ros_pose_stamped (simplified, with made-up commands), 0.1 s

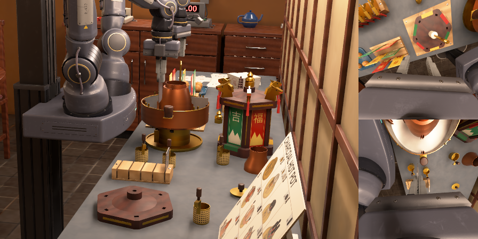R 295 -123 273, 0 -1 -100, 100 -2 0, 1. L 284 409 261, 0 0 -100, -41 -91 0, 44. Base. Camera 560 -1842 651, -11 95 -28, 99 13 4
right_pose: {position: {x: 0.2950, y: -0.1228, z: 0.2732}, orientation: {x: 0.715, y: 0.699, z: -0.004, w: 0.003}}
right_gripper: {position: 0.0014}
left_pose: {position: {x: 0.2843, y: 0.4091, z: 0.2613}, orientation: {x: -0.977, y: 0.211, z: -0.001, w: 0.001}}
left_gripper: {position: 0.0439}
base: {forward: 0.0000, left: 0.0000, turn_left: 0.000}

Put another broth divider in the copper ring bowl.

right_pose: {position: {x: 0.3124, y: -0.0719, z: 0.2896}, orientation: {x: 0.715, y: 0.699, z: -0.003, w: 0.002}}
right_gripper: {position: 0.0004}
base: {forward: 0.0000, left: -0.0001, turn_left: 0.000}
